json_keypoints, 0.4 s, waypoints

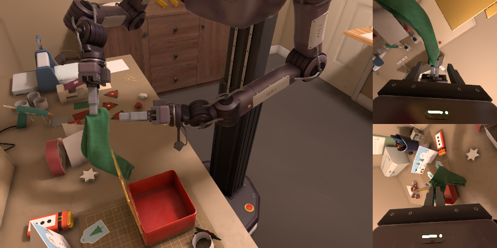R 492 -90 295, 42 48 -77, -50 -59 -63, 4. L 435 -25 277, 76 -65 -1, 50 57 66, 64. Base. Camera 749 505 747, -56 -53 -64, -70 71 2
{"right": {"points": [442.2, -147.3, 387.5, 498.2, -82.7, 302.5, 485.9, -96.9, 287.1]}, "left": {"points": [344.2, 52.9, 277.4, 456.0, -1.4, 304.1, 414.2, -49.3, 249.0]}, "base": [0.0, 0.0, 0.000]}

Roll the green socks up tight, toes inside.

{"right": {"points": [442.8, -147.9, 387.6, 497.8, -84.3, 301.4, 487.8, -96.0, 288.7]}, "left": {"points": [386.0, 15.0, 277.2, 497.7, -39.7, 303.5, 454.8, -88.4, 250.1]}}
